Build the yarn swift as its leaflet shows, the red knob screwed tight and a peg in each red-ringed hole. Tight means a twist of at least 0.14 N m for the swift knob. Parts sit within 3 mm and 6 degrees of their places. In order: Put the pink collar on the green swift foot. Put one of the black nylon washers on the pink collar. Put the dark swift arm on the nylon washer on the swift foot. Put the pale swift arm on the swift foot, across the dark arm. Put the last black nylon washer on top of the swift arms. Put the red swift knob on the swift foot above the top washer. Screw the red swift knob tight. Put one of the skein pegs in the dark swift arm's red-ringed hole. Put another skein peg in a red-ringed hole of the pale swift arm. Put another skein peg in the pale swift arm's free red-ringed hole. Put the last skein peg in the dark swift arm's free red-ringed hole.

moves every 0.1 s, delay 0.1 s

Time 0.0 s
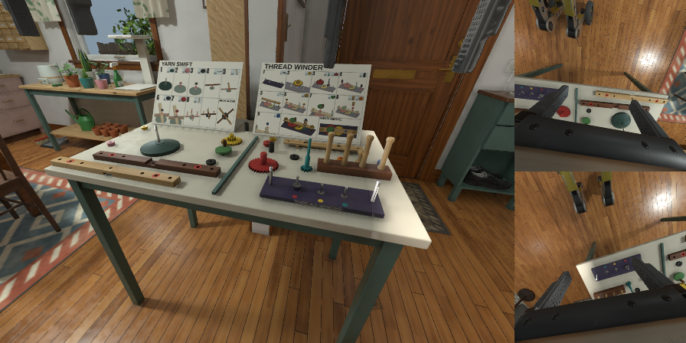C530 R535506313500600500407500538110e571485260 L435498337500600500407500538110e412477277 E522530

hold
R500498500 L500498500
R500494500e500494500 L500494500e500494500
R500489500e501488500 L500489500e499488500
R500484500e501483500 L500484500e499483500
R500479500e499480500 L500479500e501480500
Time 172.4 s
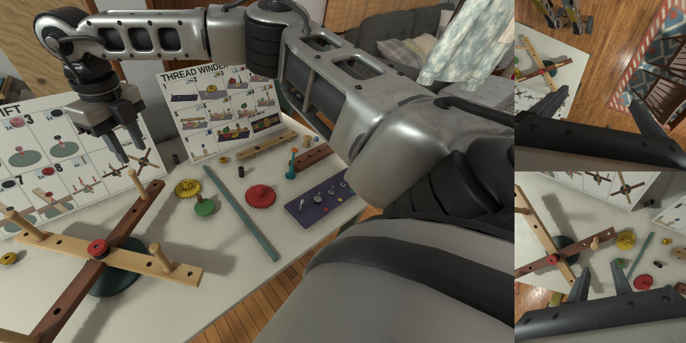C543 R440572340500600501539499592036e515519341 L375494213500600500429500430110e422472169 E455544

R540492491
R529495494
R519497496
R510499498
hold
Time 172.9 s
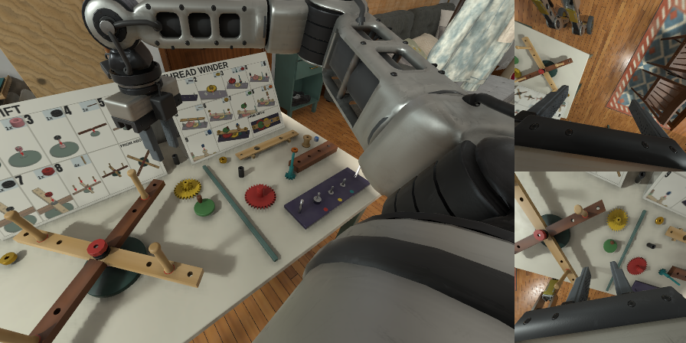C543 R456569337500600501539499592036e528518344 L375494213500600500429500430110e422472169 E455544

hold
hold
hold
hold
hold
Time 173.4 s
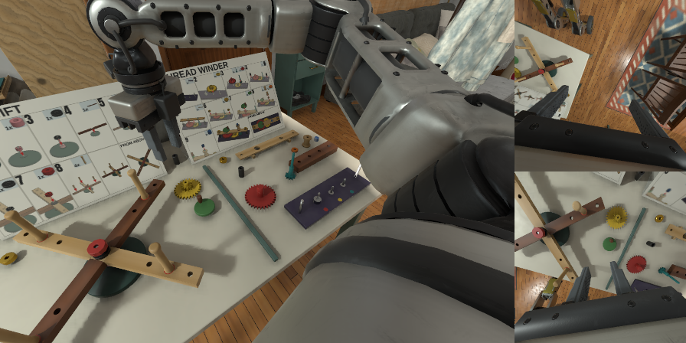C543 R457569337500600500539500592036e528518344 L375494213500600500429500430110e422472169 E455544

hold
hold
hold
hold
hold
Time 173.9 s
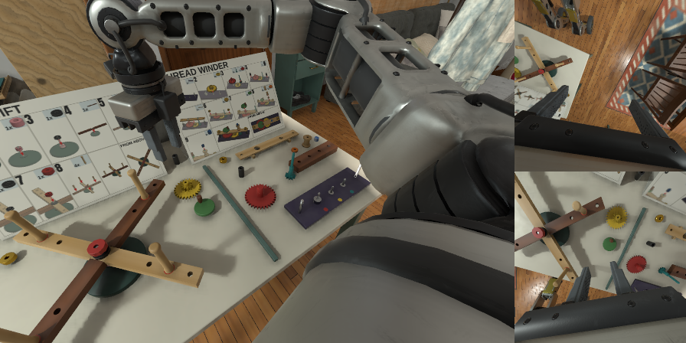C543 R457569337500600500539500592036e528518344 L375494213500600500429500430110e422472169 E455544

done
